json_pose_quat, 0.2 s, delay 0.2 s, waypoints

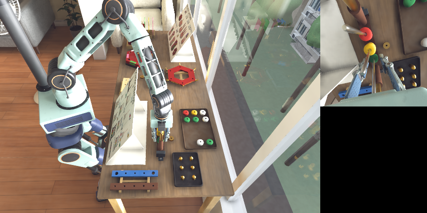R 369 -271 69, 0 0 -100, 93 -37 0, 42. Base. Camera 140 -758 921, 27 60 -75, 92 -39 2
{"arm": {"position": [0.369, -0.271, 0.069], "rotation": [0.002, -0.826, -0.563, 0.001], "gripper": 0.042}, "base": [0.000, 0.000, 0.000]}

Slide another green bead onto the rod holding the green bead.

{"arm": {"position": [0.369, -0.271, 0.129], "rotation": [-0.001, -0.826, -0.563, -0.003]}}
